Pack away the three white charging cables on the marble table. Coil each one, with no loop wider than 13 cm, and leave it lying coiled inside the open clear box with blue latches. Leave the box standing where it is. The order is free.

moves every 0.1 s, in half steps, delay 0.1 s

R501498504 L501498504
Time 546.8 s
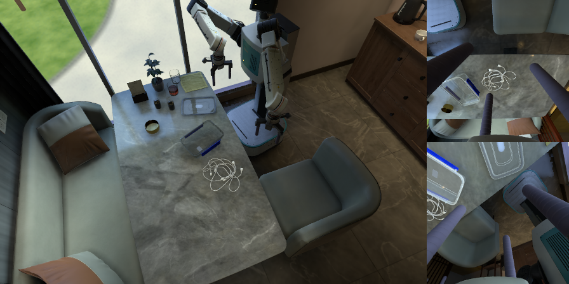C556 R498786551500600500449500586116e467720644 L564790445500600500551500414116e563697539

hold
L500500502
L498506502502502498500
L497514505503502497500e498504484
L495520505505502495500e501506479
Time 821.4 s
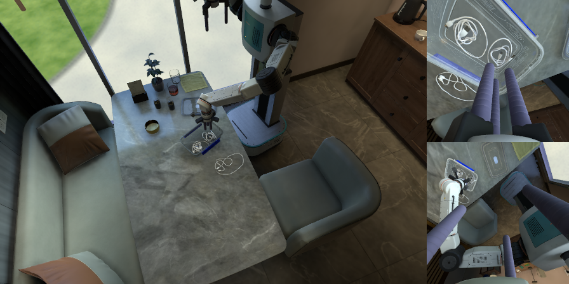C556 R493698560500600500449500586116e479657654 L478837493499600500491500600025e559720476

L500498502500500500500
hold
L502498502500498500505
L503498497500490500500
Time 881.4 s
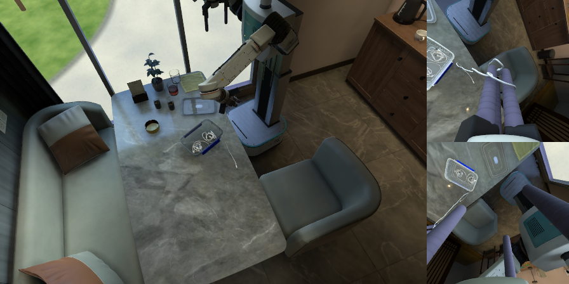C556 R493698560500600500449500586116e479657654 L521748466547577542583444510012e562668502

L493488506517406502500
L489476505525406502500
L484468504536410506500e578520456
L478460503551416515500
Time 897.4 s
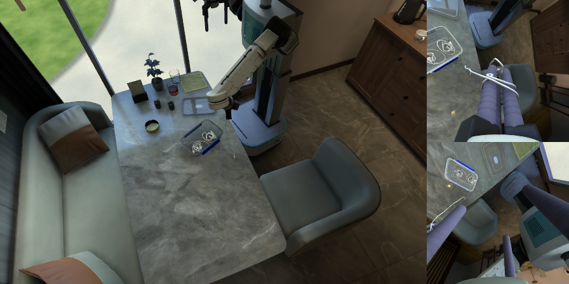C556 R493698560500600500449500586116e479657655 L519751465529577557576445536012e564671498

L488456509536412504500e572514463
L481448508548418512500e591522459
L477444507558426522500
L479448505566438530500
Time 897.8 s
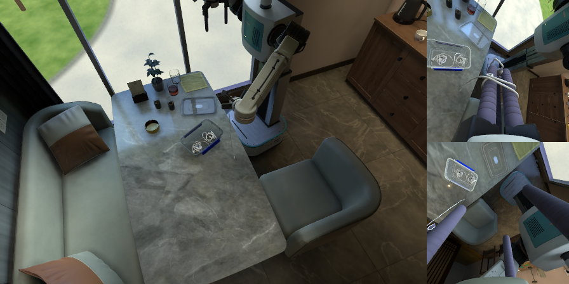C556 R493698560500600500449500586116e479657655 L515741465479555581547433558012e581672491

L480452504570448537500
L482456504570458537500
L484458504565468534500e568566466
L489468505547480526500
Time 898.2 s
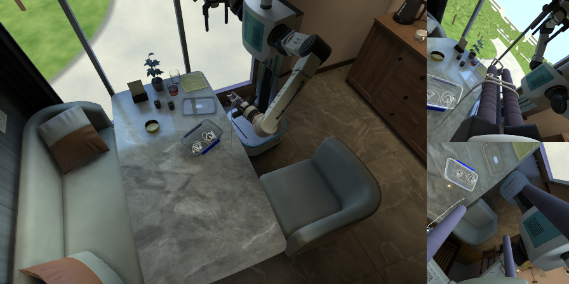C556 R493698559500600500449500586116e479657655 L511731465441500581548420535012e604683482

L495480505528490516500
L499490504514496507500
L501496504
hold
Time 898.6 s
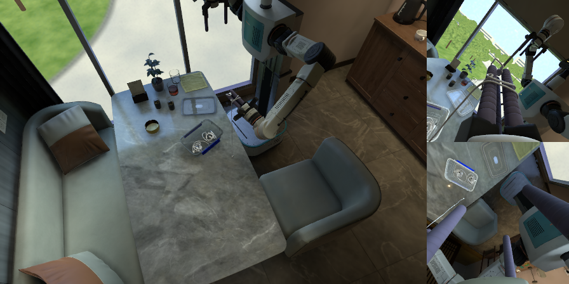C556 R492698560500600500449500586116e478657655 L510728465436478574554419523012e611691479

hold
hold
hold
hold
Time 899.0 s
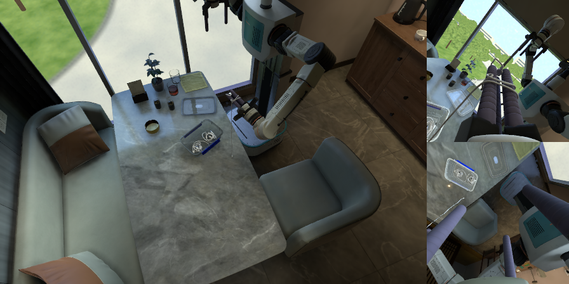C556 R493698560500600500449500586116e479657655 L510728465436479574554419523012e611691479

hold
hold
hold
hold
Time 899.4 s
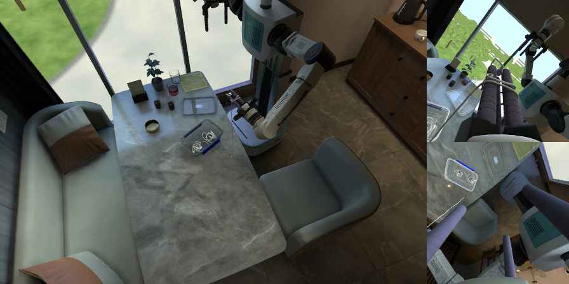C556 R493698560500600500449500586116e479657655 L510728465436479574554419523012e611691479

hold
hold
hold
hold
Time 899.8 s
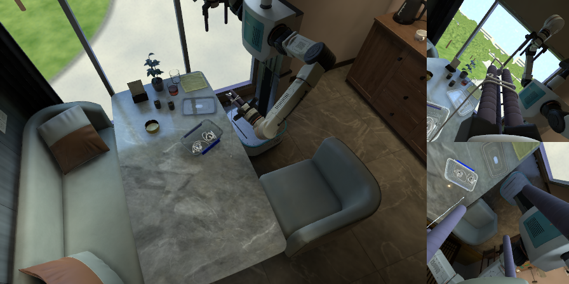C556 R493698560500600500449500586116e479657655 L510728465436479574554419523012e611691479

hold
L499502504491500506500
L495508505483498516500
L493512504468496532500
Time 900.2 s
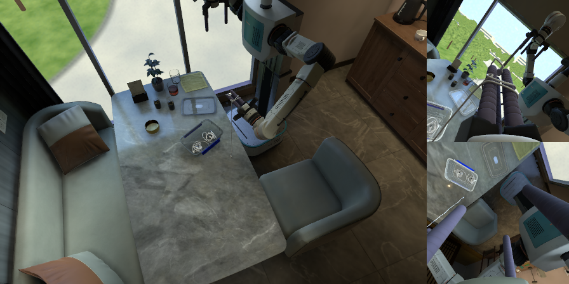C556 R493698560500600500449500586116e479657655 L510729465437480575557422527012e610691479

L492514502455492547500e473510492
L492510502451490554500e474506494
L492506502450488559500e482508494
L495502503448488561500e486510493
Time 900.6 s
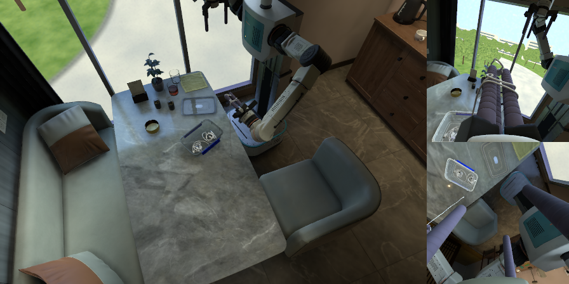C556 R492698559500600500449500586116e479657655 L508732465439482577576460551012e606693477

L497500503449488563500
L496500501451488562500e488510494
L496500501451486562500
L496498501451488562500e489506496
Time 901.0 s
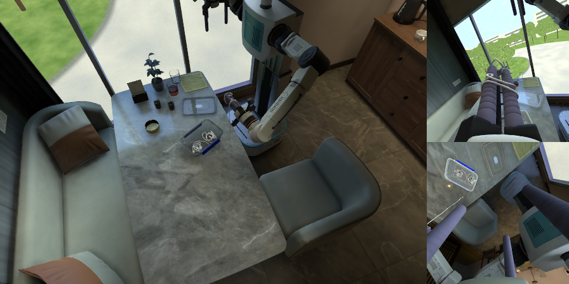C556 R493698560500600500449500586116e479657655 L506733464440484578576520562012e605694476

L497496503451488562500
L497496503451488562500e489506496
L500498502451488562500
L501500504451490564500e489508496
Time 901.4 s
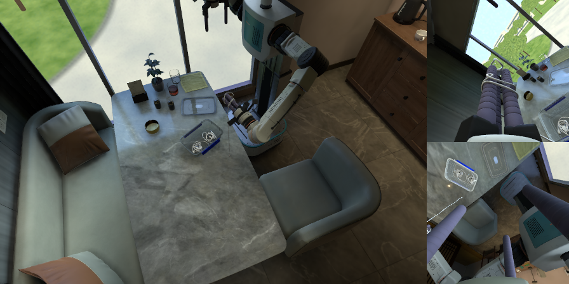C556 R493698560500600500449500586116e479657655 L505733464441484579547573550012e604695476

L503500503450492567500
L504502501450492569500
L506506501448492571500e488518491
L508508500447494576500
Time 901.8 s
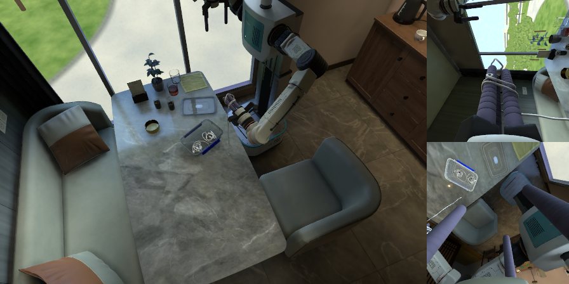C556 R493698560500600500449500586116e479657655 L506734463443485581499598517012e603697475

L509506502450494577500e484520491
L510508500452494577500
L511510502452494577500
L511512502452494579500
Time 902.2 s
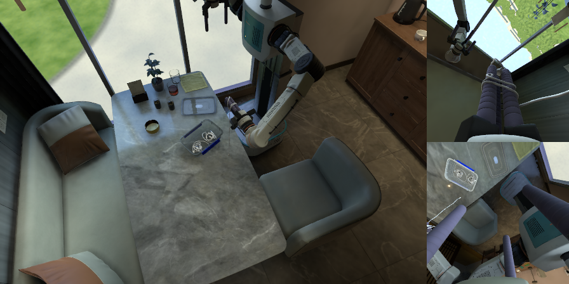C556 R492698560500600500449500586116e479657655 L508736462449485584444580480012e601700474

L511510502455494580500e482522492
L511510504457494580500
L507508505458492577500
L507506505461490572500
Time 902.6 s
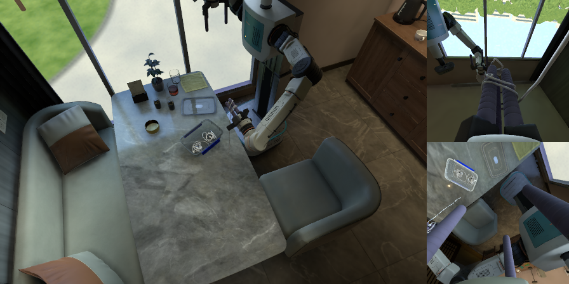C556 R493698560500600500449500586116e479657655 L510739462454485587412523458012e599705472

L508502506463490570500e491504498
L506502507462490568500
L504502507462490568500
L502502508464488568500
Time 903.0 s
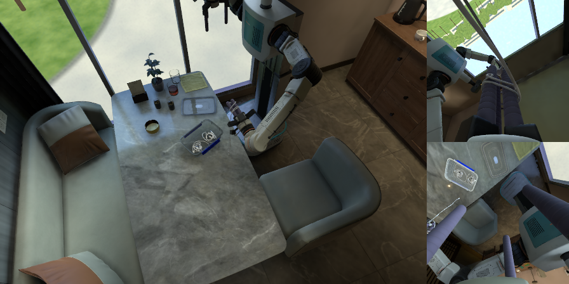C556 R493698560500600500449500586116e479657655 L511740462455486588420463453012e599706472

L501502506464488568500e494500499
L503502505462490568500
L501502506462490568500
L501502506464490568500e489504498
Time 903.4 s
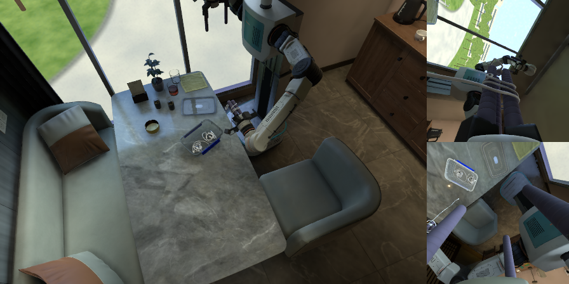C556 R493698560500600500449500586116e479657655 L511742463455487588455418465012e599705472

L501502504464492568500
L499502504464492566500
L499500504469492554500
L501500504480494537500
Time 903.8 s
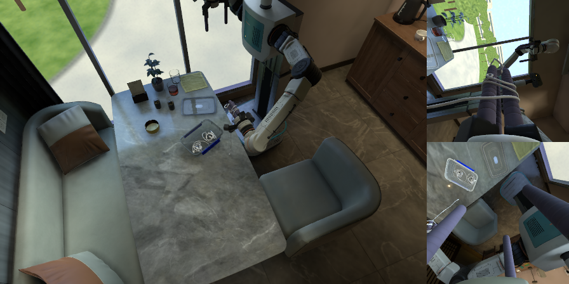C556 R492698560500600500449500586116e479657655 L510743463455489589504401489012e599706472

L501498504488498521500
hold
hold
L501498506
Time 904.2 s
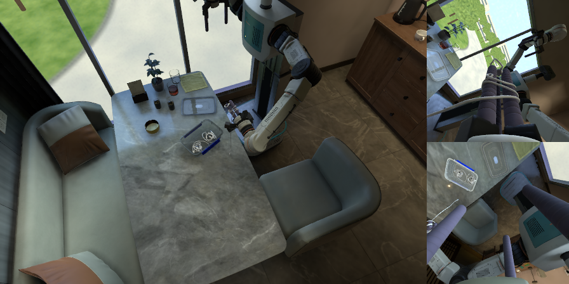C556 R493698560500600500449500586116e479657655 L510743463455489589517402497012e599706472

hold
hold
hold
hold
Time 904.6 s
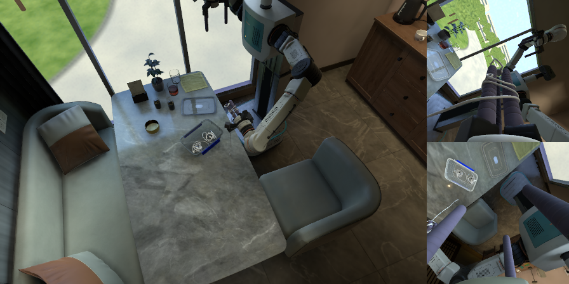C556 R493698560500600500449500586116e479657655 L510743463455489589517402497012e599706472

hold
hold
hold
hold
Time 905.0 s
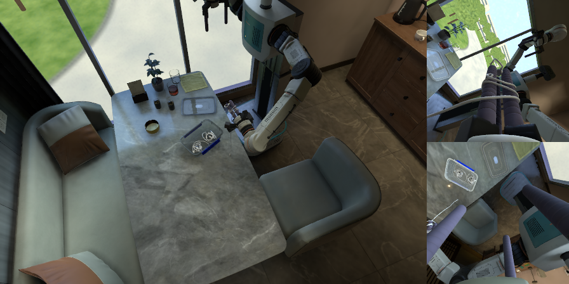C556 R493698560500600500449500586116e479657655 L510743463455489589517402496012e599706472

hold
hold
hold
Le505514497
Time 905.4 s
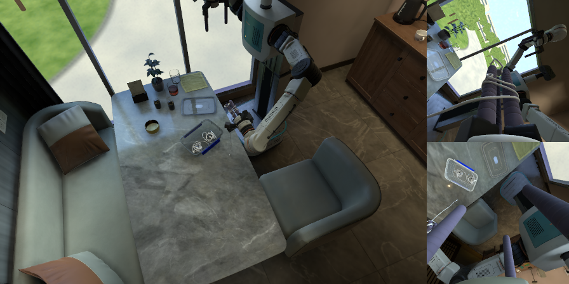C556 R493698560500600500449500586116e479657655 L510743463455489589517402496012e599706472

Le515526495
Le517530494
Le515530495
Le511526495
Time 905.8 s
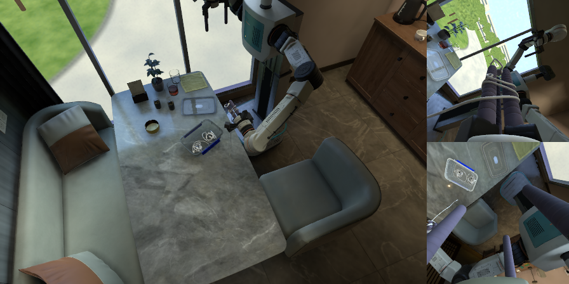C556 R493698560500600500449500586116e479657655 L510743463456489589517402496012e602710471

Le507522496
Le507524496
Le507526496
Le505524497
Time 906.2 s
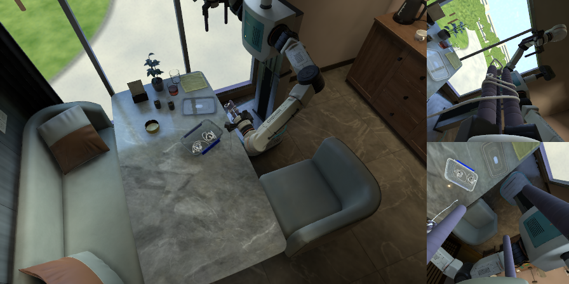C556 R493698560500600500449500586116e479657655 L510743463455489589517402496012e606715470

Le505526497
hold
Le504520499
Le504522499
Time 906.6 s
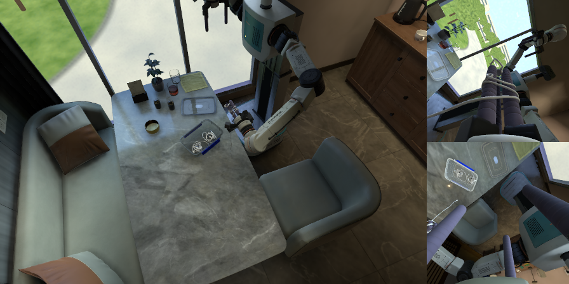C556 R493698560500600500449500586116e479657655 L510743463455489589517402496012e608720470

Le502524498
hold
Le500520498
hold
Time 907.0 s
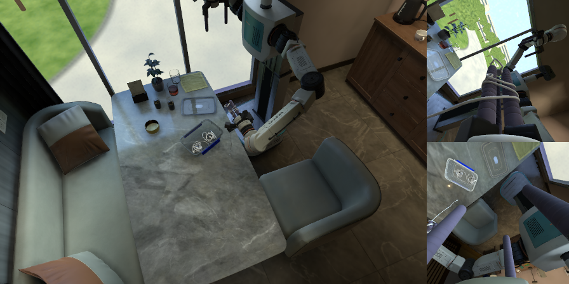C556 R493698560500600500449500586116e479657655 L510743463455489589517402496012e610724470

hold
L501494504
hold
hold
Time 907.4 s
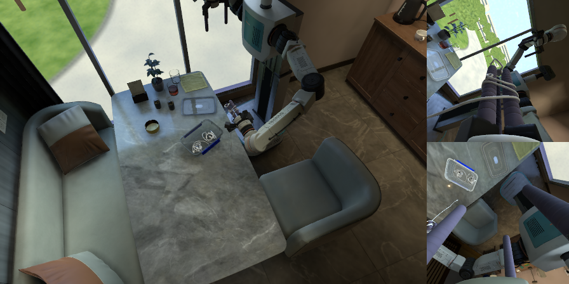C556 R493698560500600500449500586116e479657655 L510743463455489589517402496012e611726470

L501498504498498500500
L502498502493496495500
L502498502485492489500
L502498500477484481500
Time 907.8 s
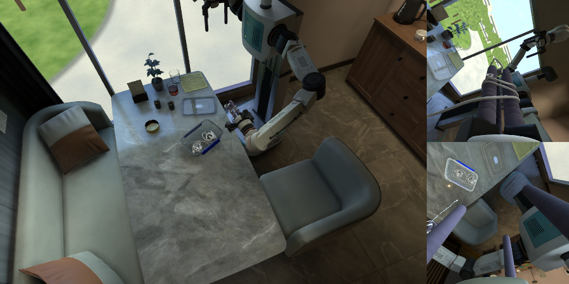C556 R492698559500600500449500586116e479657655 L510743462453493588514401500012e612726470

L502498498472478478500
L503498495470476476500
L503498495470474476500
L501498494472470478500
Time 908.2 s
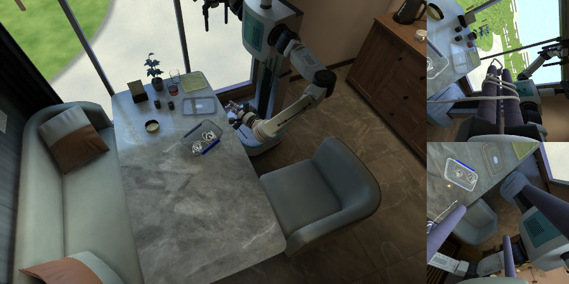C556 R493698560500600500449500586116e479657655 L511743461441520578496402521012e623725473

L500500492474468477500
L502500491474466477500
L502498491476464477500
L504496491478462476500
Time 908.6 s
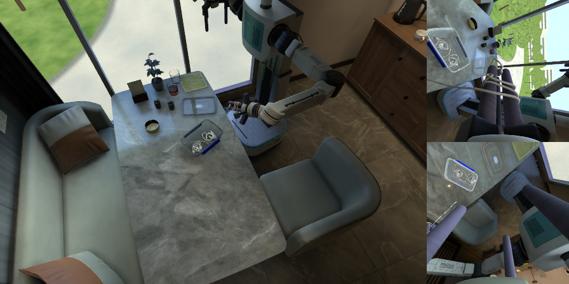C556 R493698560500600500449500586116e479657655 L511743459429544556472411535012e635730477

L504496489482458475500
L504496489482456475500
L504496489484454477500
L503494487489452478500
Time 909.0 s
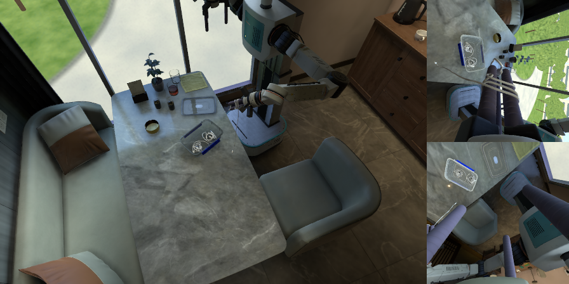C556 R493698560500600500449500586116e479657655 L511743456426563525445423533012e641734481

L503492487494450481500
L505494487494448481500
L505494487495448485500
L504492489497446488500
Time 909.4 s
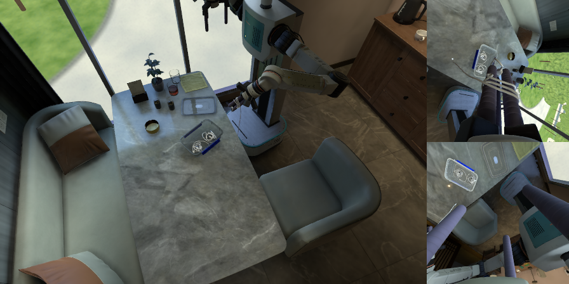C556 R493698560500600500449500586116e479657655 L512742452433574494426434512012e642734481

L506492488500446490500
L506494488500446490500
L502496491502446491500
L503496493503444493500
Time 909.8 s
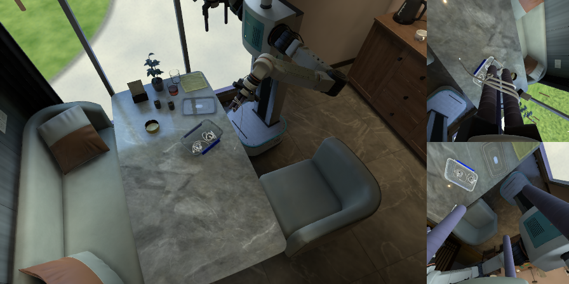C556 R493698560500600500449500586116e479657655 L513741449447578468423440481012e638729479

L503496493501444494500
L503498495501446494500
L502504500501446496500e441464483
L498506502499446496500
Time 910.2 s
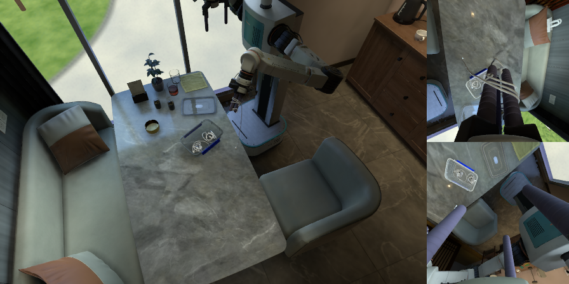C556 R493698560500600500449500586116e479657655 L513741447467581451435443450012e629721475

L497508503499446496500e437440492
L497508505499444496500e436420500
L497510507500442498500e432410509
L498512509500440498500e425412515
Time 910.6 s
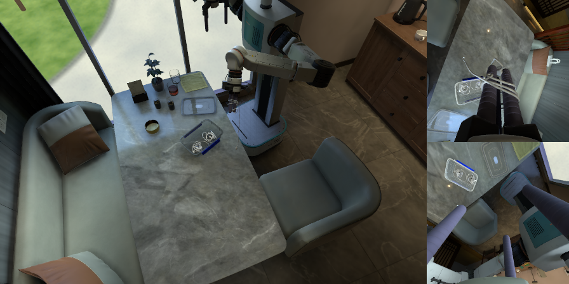C556 R492698559500600500449500586116e479657655 L512744447493581442460444427012e616708473

L498512509500438498500
L496516511502436498500
L497518513502432498500
L497516515502428498500e398442538
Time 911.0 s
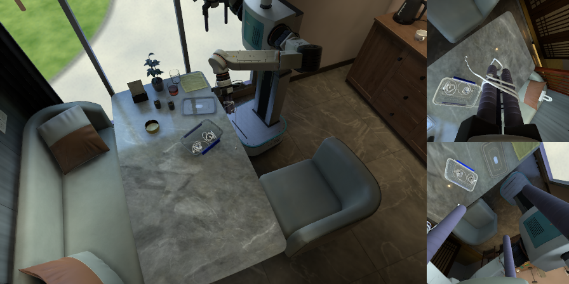C556 R493698560500600500449500586116e479657655 L511748448522581446497445417012e598690478

L498516517502426498500e398456540
L498518519502424498500e401466541
L501516522502422500500e406476540
L504514526502422500500e418486537
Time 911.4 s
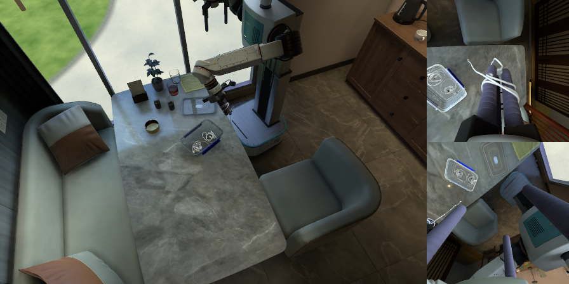C556 R492698560500600500449500586116e479657654 L511752451550580468542445428012e577679487

L507514529502420502500e427496531
L508514533504418501500e442504523
L506516536505416503500e454510515
L506514536505414503500e471510507
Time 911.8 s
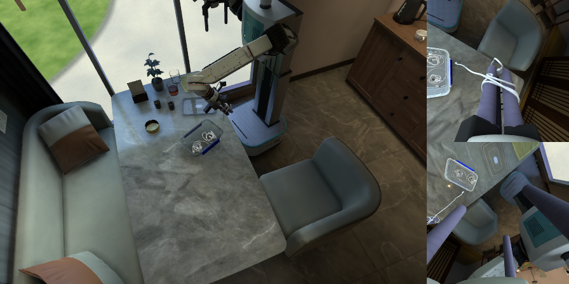C556 R492698560500600500449500586116e479657654 L512756457559581505577446466012e562676494

L506510536505410503500e491510496
L506504534509406502500e511510487
L505496530512402499500e530508479
L505484523520404498500e545508473
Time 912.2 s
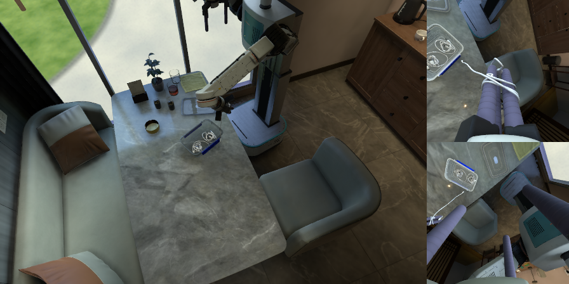C556 R492698560500600500449500586116e479657654 L512758464540580544582447522012e561677494

L504468516529408500500e560510468
L500460510540414503500e575520460
L497454507553422508500e590536453
L497454505565432516500
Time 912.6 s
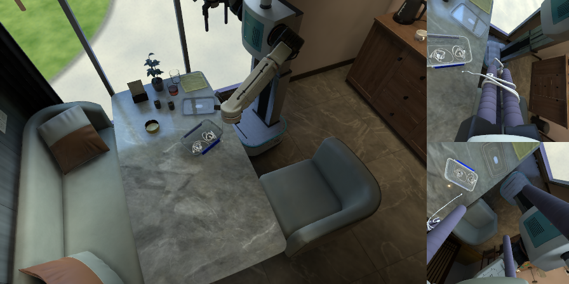C556 R493698560500600500449500586116e479657655 L512751466497564577554437555012e576678488

L495458505571444525500
L493464506571454531500
L493466506566464536500
L493468504553474545500
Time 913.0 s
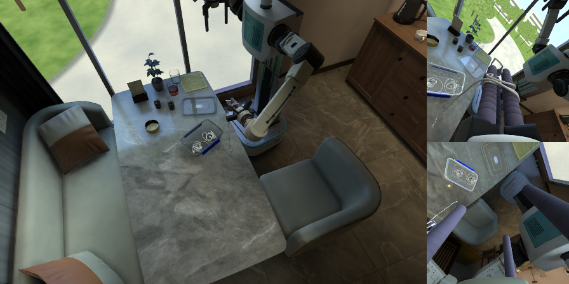C556 R493698559500600500449500586116e479657655 L511743466455515588548421538012e597690478

L495480503523480556500
L494492501492482563500
L493496504468484567500e522546489
L495500503456484567500e532560489
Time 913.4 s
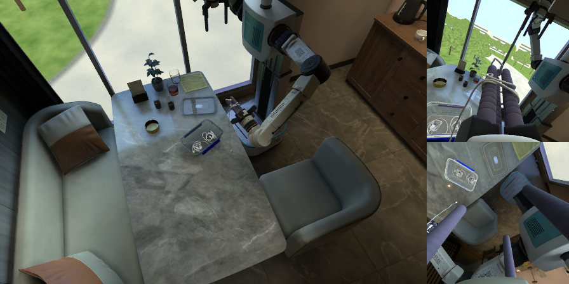C556 R493698560500600500449500586116e479657655 L509740465445483581574444538012e608703474

L498500500452484566500e527554492
L498498498453484564500
L496496501453484564500
L497496503453486564500
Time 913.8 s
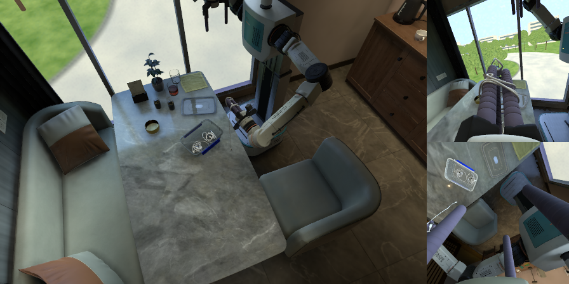C556 R493698559500600500449500586116e479657655 L508740464444483581582503558012e615713472

L497496503453486564500
L498496502453486566500
L500494502453486566500
L500494502453486564500
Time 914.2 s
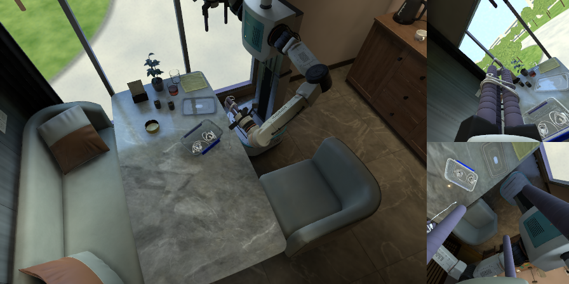C556 R492698560500600500449500586116e479657655 L508740464443484581559560554012e615715472

L501494504451486564500
L501494504452486566500
L503494503453486566500
L503496503453486564500
